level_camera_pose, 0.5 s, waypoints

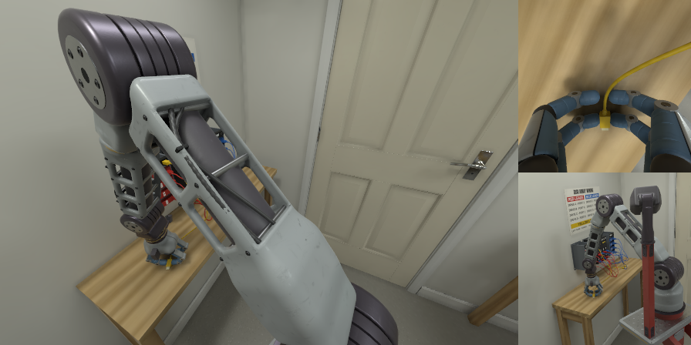R -305 588 400, -1 99 17, 100 0 6, 11, tips 19 -13 131, 18 13 130, -18 14 131, -18 -14 131. Base. Camera 1414, 0 51 86, 100 0 0
R424647350499599517600500506011t500500500i500500500m500500500r500500500 B500500500

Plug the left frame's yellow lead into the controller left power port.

R424647350499599516600500505001t500507500i500491500m500501500r500500499
